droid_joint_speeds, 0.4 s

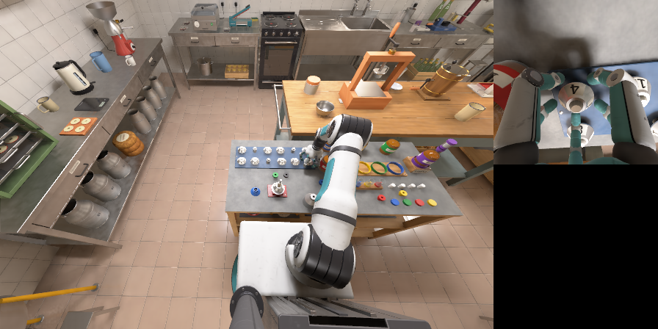R joints 19 67 73 0 39 -50, 655 -208 23, 0 0 -100, 86 52 0, 68, tips 0 -42 147, 40 -13 146, 25 34 146, -24 34 147, -40 -13 147. Torso joints 805. Base. Camera 14 188 929, 55 2 -83, 3 -100 0

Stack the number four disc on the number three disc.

[0.00, 0.00, 0.00, 0.00, 0.00, 0.00, 0.60, 0.000, 0.008, -0.001, -0.005, 0.001, -0.001, -0.003, -0.006, -0.001, 0.006, -0.006, -0.001, 0.009, 0.002, -0.001, 0.000, 0.000, 0.000, 0.000]
